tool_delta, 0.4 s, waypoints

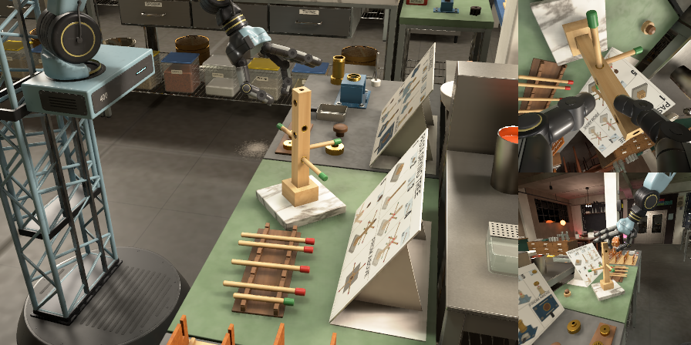R 28 559 1355, 50 81 -30, 86 -42 30, 21, tips 0 -23 176, 30 125 157, 0 21 178, -30 124 157. Camera 872, -1 50 86, 100 2 0

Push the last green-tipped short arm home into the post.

R450479488492499532500t500500500i500499500m500500500r500500500
